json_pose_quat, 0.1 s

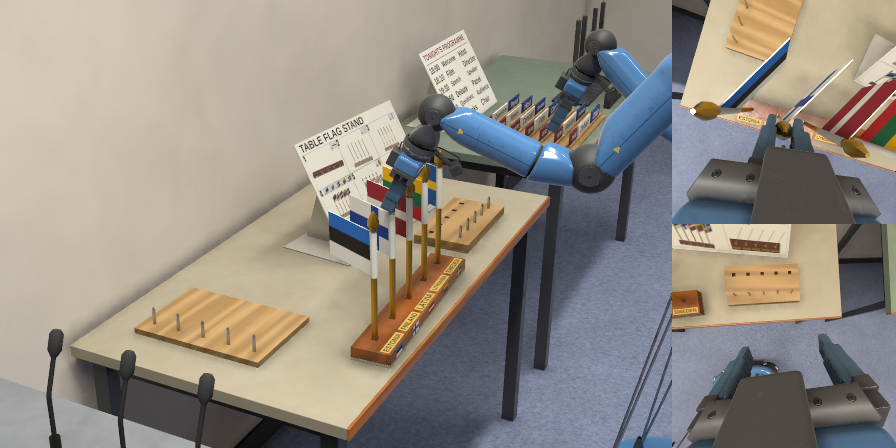R 463 -335 1094, 42 -13 -90, 2 -99 15, 94. L 681 284 1066, 40 4 -91, 6 -100 -1, 23. Base. Camera 22 2106 1865, 36 -84 -40, -92 -39 -1
{"right": {"position": [0.463, -0.335, 1.094], "rotation": [0.070, 0.974, 0.024, 0.212], "gripper": 0.094}, "left": {"position": [0.681, 0.284, 1.066], "rotation": [0.013, -0.978, -0.030, -0.206], "gripper": 0.023}, "base": [0.000, 0.000, 0.000]}

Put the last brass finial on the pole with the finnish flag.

{"right": {"position": [0.464, -0.335, 1.093]}, "left": {"position": [0.681, 0.284, 1.063], "rotation": [-0.017, -0.974, 0.102, -0.202], "gripper": 0.000}}
